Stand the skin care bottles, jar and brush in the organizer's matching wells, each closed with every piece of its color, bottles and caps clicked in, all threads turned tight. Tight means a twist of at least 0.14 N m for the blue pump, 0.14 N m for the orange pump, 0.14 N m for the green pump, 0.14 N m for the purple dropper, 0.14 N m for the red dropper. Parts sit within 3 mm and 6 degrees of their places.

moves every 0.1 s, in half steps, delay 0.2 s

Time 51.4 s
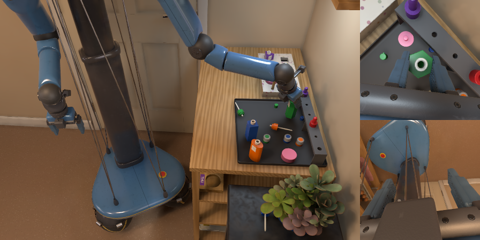C545 R383724458496599513400497492094e363651525 L616720492543587526552500415036e517658504

L518440585500506500500
L522460605500506500500
L523480617500506500500
L525496621500506500500
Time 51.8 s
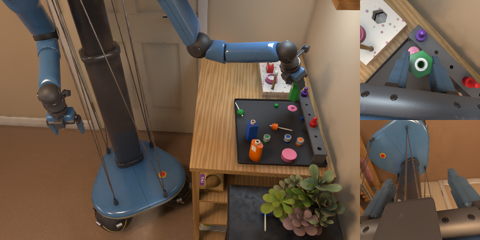C545 R383724458496599513400497492094e363651525 L619703507543587524549500413036e516659511

L523512619502506500500
L521528609502506498500
L515544583
L510554552500502500500
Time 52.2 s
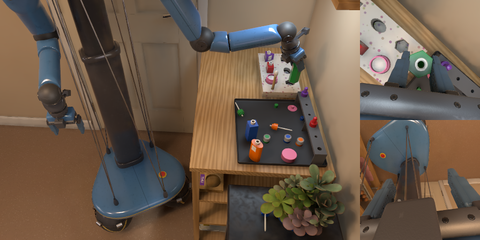C545 R383724458496599513400497492094e363651525 L624703530544587522545500411036e519658518

L505548522
L500534504
L498516498
hold
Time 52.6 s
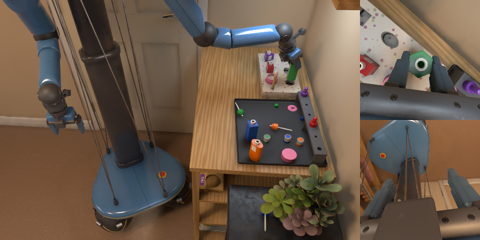C545 R383724458496599513400497492094e363651525 L627714544545587521543500410036e522656523

hold
hold
L500508498
L502518498502502498500
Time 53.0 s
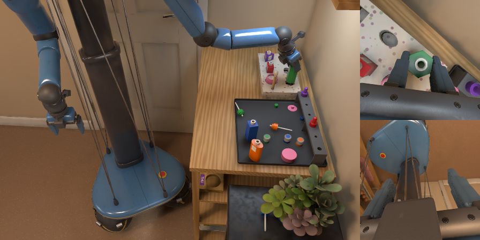C545 R383724458496599513400497492094e363651525 L627716543545587521543500410037e522656523

L502520498
L500520500
L500520500
L498522500
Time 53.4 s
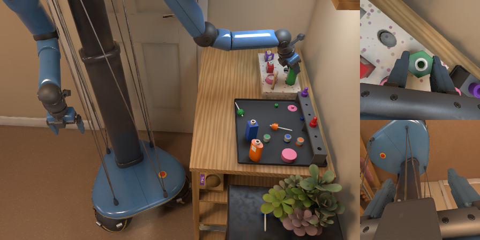C545 R383724458496599513400497492094e363651525 L627720543546586522542500409037e522656523

L498522500500500502500
L498524500498500504500
L498528500498500506500
L496538498498500506500
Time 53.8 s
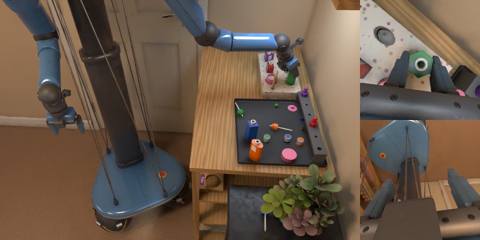C545 R383724458496599513400497492094e363651525 L627724543545586522542501409037e523655523

L496540498498500506500
L498538500498500508500
hold
hold
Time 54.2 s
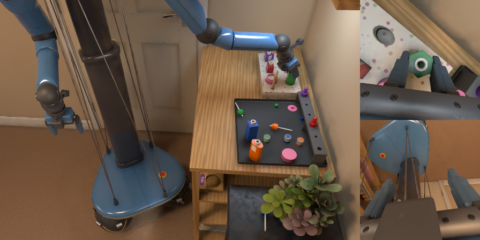C545 R382724458497599513400498492094e363651525 L627725543545587521542500409037e526654523

hold
hold
hold
L498528498498500506500
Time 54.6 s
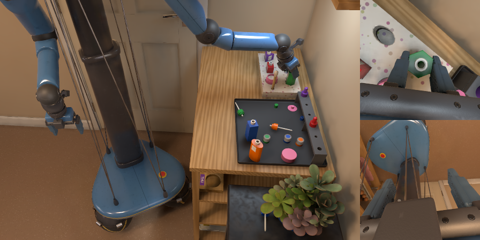C545 R382724458497599513400498492094e363651525 L627725543545587521542500409037e526654523

L498520498500500504500
L498512500500500502500
L498508500500500500510
L500506500500500500509
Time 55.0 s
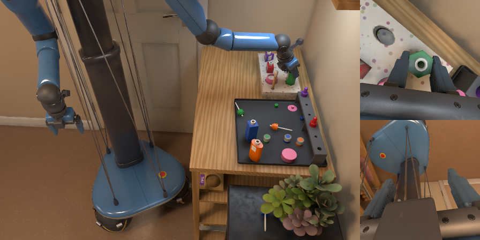C545 R383724458496599513400497492094e363651525 L627725543545587521542500409037e524655523

hold
hold
L500500500
L494490498
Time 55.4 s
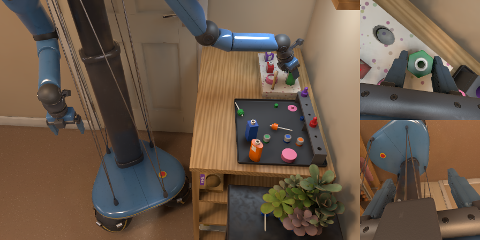C545 R383724458496599513400497492094e363651525 L627725543545587521542500409046e524655523

L488478494
L480462489
L473446485
L461438468
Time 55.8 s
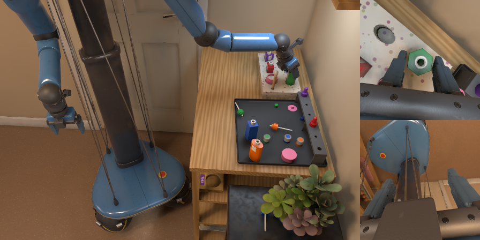C545 R383724458496599513400497492094e363651525 L626723543545587521542500409046e522656523

L450434448500500500497
L441442425
L436456407
L436472395500496502500
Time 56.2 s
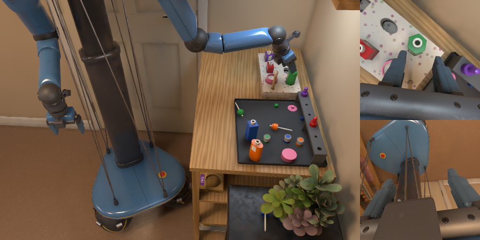C545 R383724458496599513400497492094e363651525 L616708533545587521542500409046e508663519

L437484389498490504497
L435498389491468514500
L432508393489444522500
L432520407491428526500
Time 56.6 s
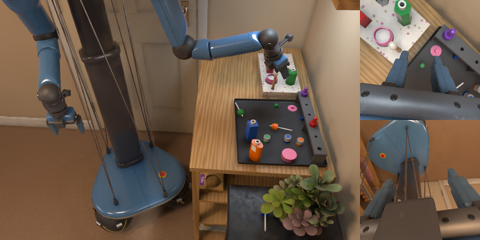C545 R383724458496599513400497492094e363651525 L601702510542588523548500412041e501665513

L429532423497420526500
L428544441505416524500
L426558461511416522500
L429572485517420519500
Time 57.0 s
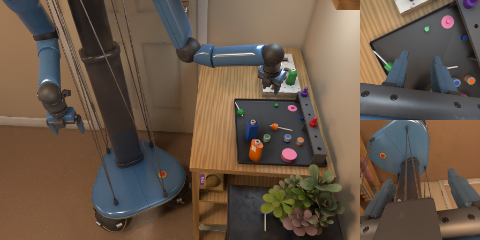C545 R383724458496599513400497492094e363651525 L586708492509594534587509451041e509661503

L434580505521428517500
L445574520521444513500
L461564526516462507500
L475548523508480502500
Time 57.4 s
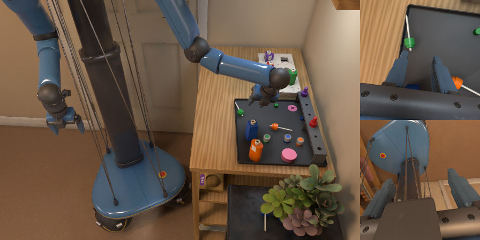C545 R383724458496599513400497492094e363651525 L572722489478588542597523503041e514658500

L483532515504492502500
L492514508
hold
L500500500
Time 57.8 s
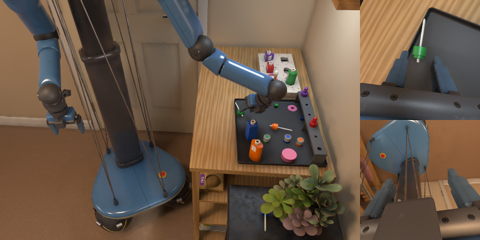C545 R383724458496599513400497492094e363651525 L565734494466583544594526523041e517657500

hold
L500502500500500500496
L498510506
L494518512
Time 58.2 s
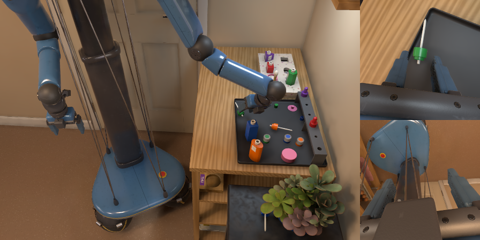C545 R383724458496599513400497492094e363651525 L565734494466583544594526523041e517657500

L489524514
L489526514
L492522512
L492518510500498498485
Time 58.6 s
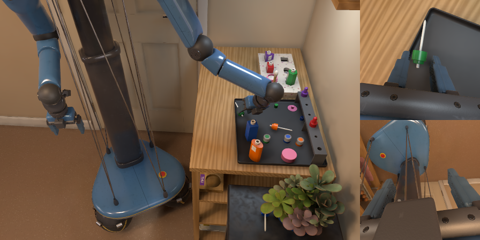C545 R383724458496599513400497492094e363651525 L564738497466583544594526523037e517657501

hold
L498504502
hold
L498502502500500502493
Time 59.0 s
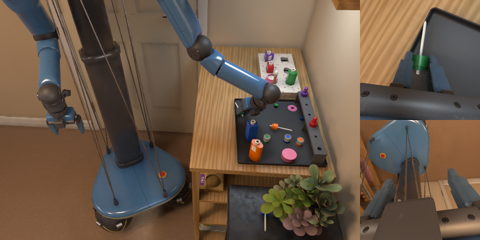C545 R383724458496599513400497492094e363651525 L562741498467583544594525524027e516658501

L498492502500500502504
L500478504498500500500
L508464504492500490500
L516460509485500479500
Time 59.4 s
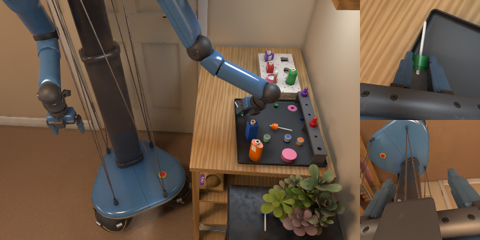C545 R383724458496599513400497492094e363651525 L562739498466583543594526524027e516658502

L529460517473498465500
L541460522466494455500
L547462524460488448500
L549466522456482444500
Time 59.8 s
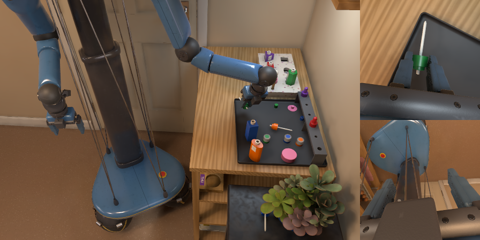C545 R383724458496599513400497492094e363651525 L568731501484594529597510522027e504664508

L549468522452478444500
L549466522452474446500
L549464522450468448500
L549464524448462450500
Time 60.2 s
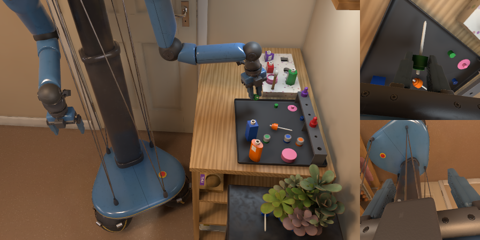C545 R383724458496599513400497492094e363651525 L578723506523597494590481538027e487668517

L551462528446456454500
L555460534444454460500
L560456545439450465500
L568450555441450472500
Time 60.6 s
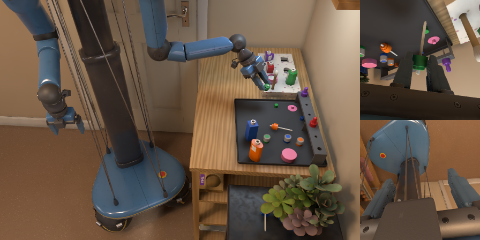C545 R383724458496599513400497492094e363651525 L590714512560575472564475573027e476669519

L577444567457464482500
L585442576478482493500
L587444580492492498500
L585452578
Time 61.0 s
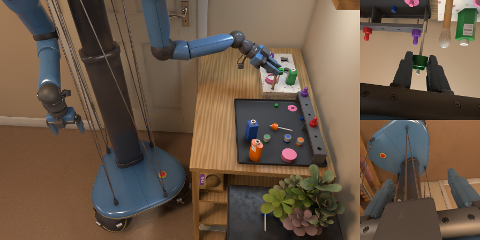C545 R383724458496599513400497492094e363651525 L606702525581551470536498593027e479669519

L571472565
L552492550
L527512527
L510522508
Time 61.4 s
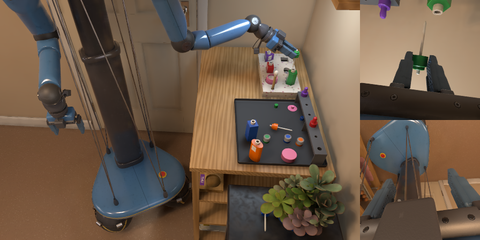C545 R383724458496599513400497492094e363651525 L623694541582550471534500594027e499665527

L500516502
hold
L500500500
hold
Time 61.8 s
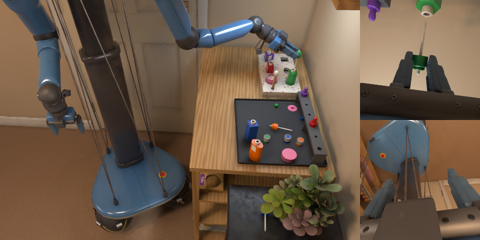C545 R383724458496599513400497492094e363651525 L626698543582550471534500594027e504664530

L500502500
L498510500
L496520498502500502500
L496530500
L498538500
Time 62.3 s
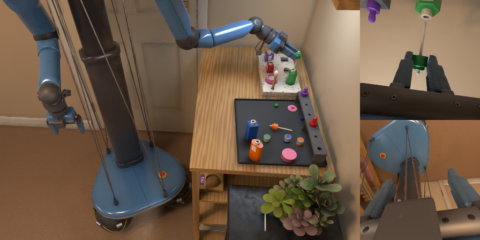C545 R383724458496599513400497492094e363651525 L626700543581550471534499594027e504664530

L500544500
L500548500
L500544500
L500536500
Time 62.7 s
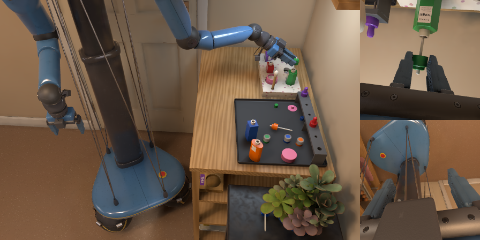C545 R383724458496599513400497492094e363651525 L625708543581551471534499594027e505663530

L500520500
L498506500
hold
hold
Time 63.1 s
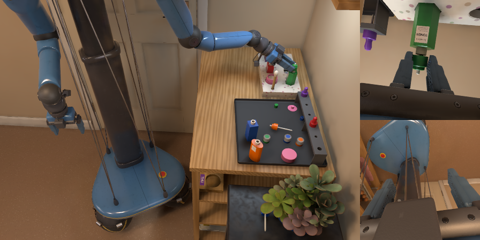C545 R383724458496599513400497492094e363651525 L625715543581551471534499594027e506663531

hold
L500500500
L500504500500502500500
L500506500
hold
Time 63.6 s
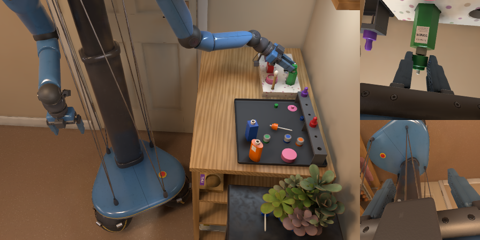C545 R383724458496599513400497492094e363651525 L625715543581551471534499594027e507663531

hold
hold
L500500500500500500510
L500500500500500500509
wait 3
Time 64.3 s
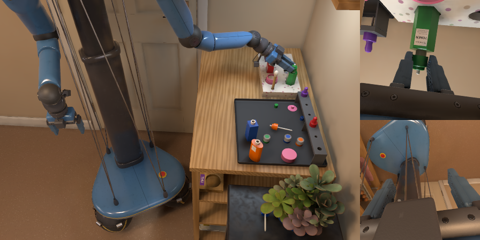C545 R383724458496599513400497492094e363651525 L625716543581551471534499594027e507662531

hold
L494494502
L484488505
L478476511492492508500
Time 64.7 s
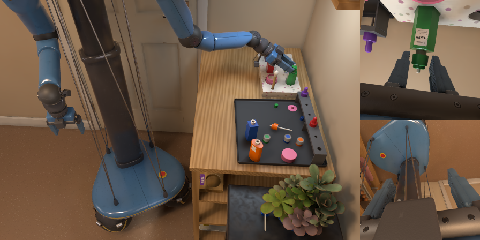C545 R383724458496599513400497492094e363651525 L625716543581551471534499594036e507662531

L475460519475478519500
L481452525461466526500
L489454526451458532500
L495454526446450536503
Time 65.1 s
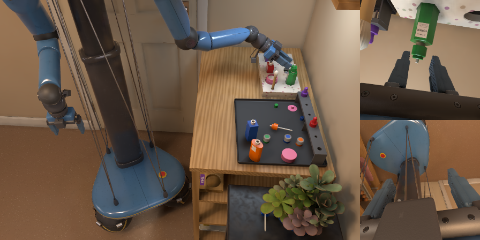C545 R383724458496599513400497492094e363651525 L621710546580554473526510596036e502664530

L499456526444442538500
L499460524442438538505
L499460522442432538500
L499460522444428538504
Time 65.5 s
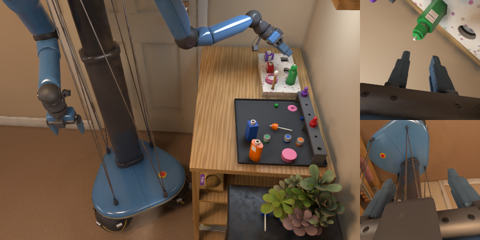C545 R383724458496599513400497492094e363651525 L619699552572566479476552582036e505663532

L499460522446424536500
L499462524449422534500
L501462522453418530500
L501462522457416528500
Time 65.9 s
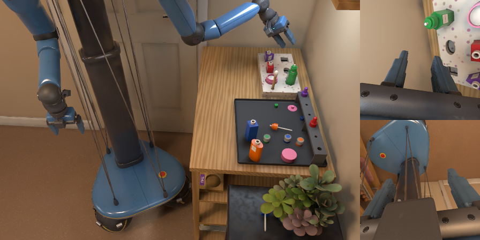C545 R383724458496599513400497492094e363651525 L619690557561578486427562528042e513660534

L499460522459414528500
L499460522461412526500
L501458524465410523500
L501456524469408521500
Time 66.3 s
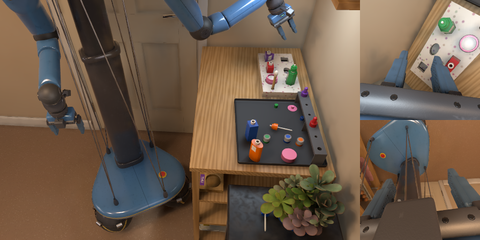C545 R383724458496599513400497492094e363651525 L619682562548588494419541458042e522654537

L501452526473406519500
L503450528477408515500
L503446528481414513500
L503448526488428511500
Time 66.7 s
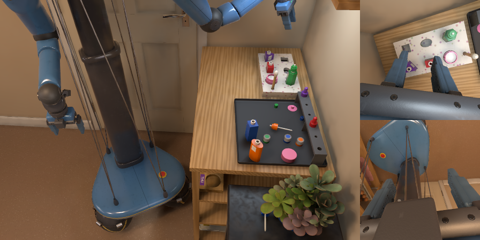C545 R383724458496599513400497492094e363651525 L619673567536593502458518411042e529649539

L503458520492450506500
L501472514496470502500
L500488508
L500496502500498500500
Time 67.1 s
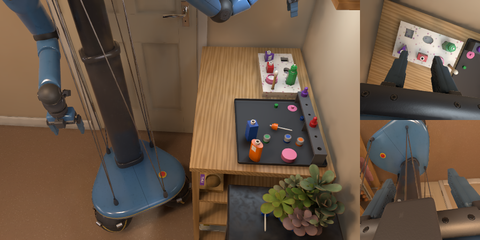C545 R383724458496599513400497492094e363651525 L620662573525596509509507401042e538640542

hold
hold
hold
R500508500e500508500 L500508500e500506500
R500518500e500518500 L500518500e500518500
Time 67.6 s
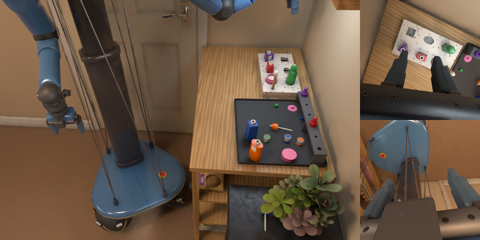C545 R383724458496599513400497492094e363651525 L620660574524597510514506401042e539639543

R500528500e500530500 L500528500e502530500
R500538500e500538500 L500536500e500538500
R500546500e500542500 L500546500e498542500
R500550500e500542498 L500552500e496544498
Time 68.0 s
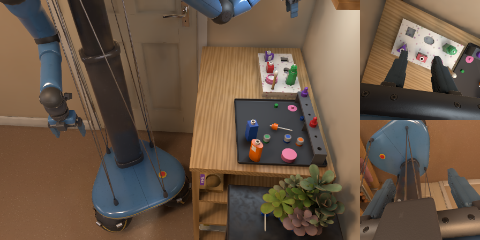C545 R383730458496599513400497492094e363657525 L620667574524597510514506401042e539645543

R500544500e500540500 L498546500e498542500
R500540500e500540500 L498538500e500540500
R500538500e500540500 L500536500e502538500
R500536500e500540500 L500536500e502538500
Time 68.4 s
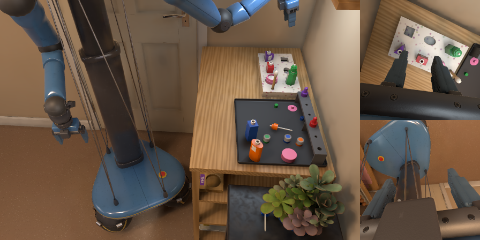C545 R383741458496599513400497492094e363666525 L620677574524597510514506401042e538655542

R500538500e500540500 L500538500e502538500
R498540500e500540500 L500540500e500540500
R498542500e500540500 L500542500e500540500
R500538500e500538500 L500538500e502538500
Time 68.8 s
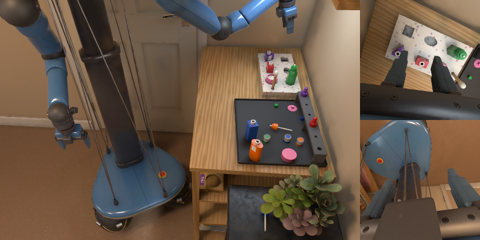C545 R383749458496599513400497492094e363673525 L620685574524597510514506401042e538662542

R500536500e500538500 L500536500e502538500
R500538500e500538500 L500536500e502538500
R500538500e500538500 L500536500e502538500
R500538500e500538500 L500538500e500538500
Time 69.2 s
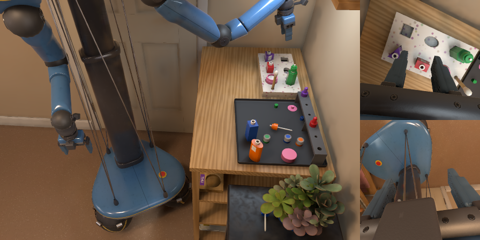C545 R383759458496599513400497492094e363684525 L620695574524597510514506401042e538673542

R500536500e500538500 L498538498e500538500
R500536500e500538500 L498536498e500538500
R500536500e500538500 L500536500e502536500
R500532500e500538502 L500532500e504534502
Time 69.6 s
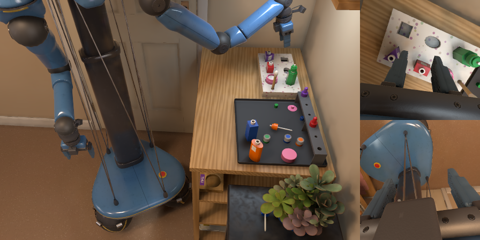C545 R383766458496599513400497492094e363691525 L620703574524597510514506401042e538679542

R500522500e500534504 L500522500e506530502
R500510500e500520502 L500510500e504516502
R500504500
hold
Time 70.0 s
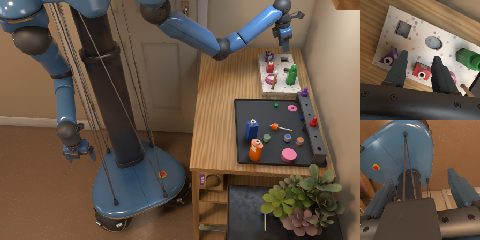C545 R383772458496599513400497492094e363699525 L620709574524597510514506401042e539688543

hold
hold
R500500500 L500498500
L502490498502500496500
L506478490504502490500
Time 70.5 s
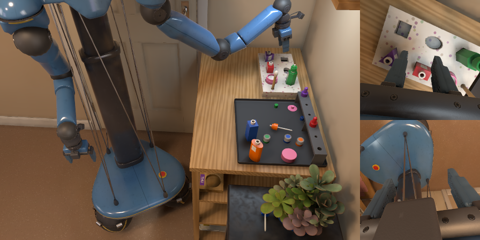C545 R383772458496599513400497492094e363699525 L620709574524597510514506401042e539687543

L512472464507506486500
L519472437505510488500
L524486411500514502500
L526502395495518516500
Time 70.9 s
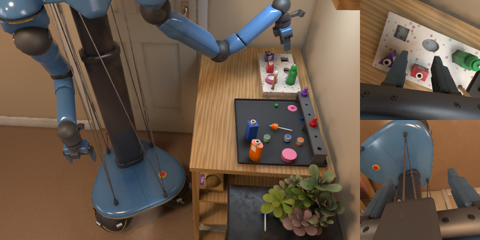C545 R383772458496599513400497492094e363699525 L621704570531594512513508401042e538689540

L520524405493518526500
L511542426491514534500
L504550454491510534500
L497548478493508530500
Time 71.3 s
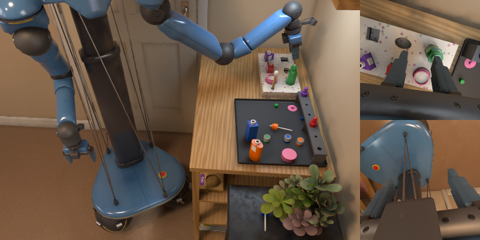C545 R383772458496599513400497492094e363699525 L626706547520598505498506400042e546683531

L494538492495504520500
L496526498498500510500
L498514500
hold
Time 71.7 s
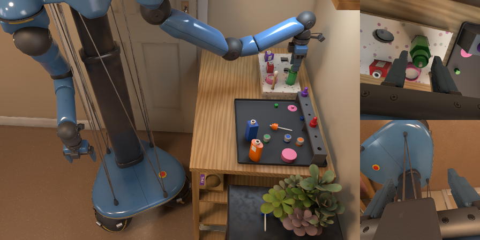C545 R383772458496599513400497492094e363699525 L626715543501600500493501400042e550679530

hold
hold
L500498500
L502498498498502498477
hold
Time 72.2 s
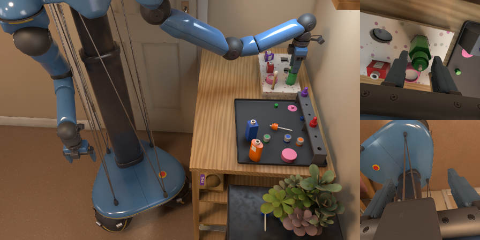C545 R383772458496599513400497492094e363699525 L626717543500600500493500400042e550678530

L500500500500500500500
hold
hold
hold
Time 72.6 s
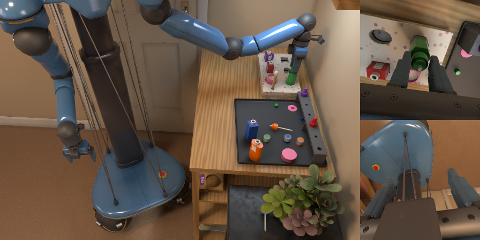C545 R383772458496599513400497492094e363699525 L626717543500600500493500400027e550678530

L498498500500508500500
L498500500500550500490
L500500500500594500500
L500502500500612500500
